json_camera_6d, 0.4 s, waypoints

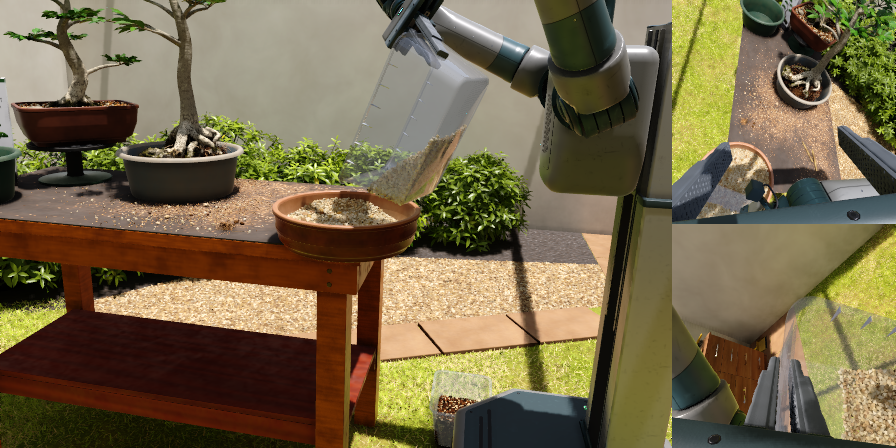R 182 -302 1077, 24 71 -66, -51 67 53, 12. L 39 -593 1132, -54 58 61, 12 -66 74, 128. Camera 1203, 2 -96 -27
{"right": {"position": [0.182, -0.302, 1.077], "rotation": [-0.824, -0.216, -0.524, -0.515, 0.671, 0.534], "gripper": 0.012}, "left": {"position": [0.039, -0.593, 1.132], "rotation": [-0.835, -0.471, -0.284, 0.122, -0.661, 0.740], "gripper": 0.128}}

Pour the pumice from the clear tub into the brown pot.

{"right": {"position": [0.140, -0.317, 1.099], "rotation": [-0.887, -0.102, -0.450, -0.326, 0.829, 0.454], "gripper": 0.000}, "left": {"position": [0.040, -0.594, 1.132], "rotation": [-0.837, -0.471, -0.278, 0.121, -0.655, 0.746], "gripper": 0.128}}
